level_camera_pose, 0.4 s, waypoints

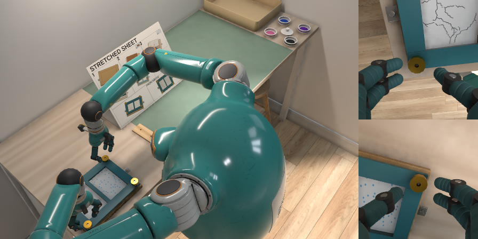R -310 1113 830, 0 100 0, 38 0 93, 40, tips 0 -29 146, 12 29 146, -12 28 147. L -330 1113 559, -1 100 0, 78 1 62, 40, tips 0 29 145, 12 -28 146, -12 -27 146. Base. Camera 1990, -1 74 67, 100 2 0
R423778457500600500538500593040t500500500i500500500m500500500 L417778390499600500578501562040t500500500i500500500m500500500 B500500500

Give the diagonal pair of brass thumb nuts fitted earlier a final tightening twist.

R433752483476597508534501594040t500499500i500501500 L406749396474595516561504579040i500501500
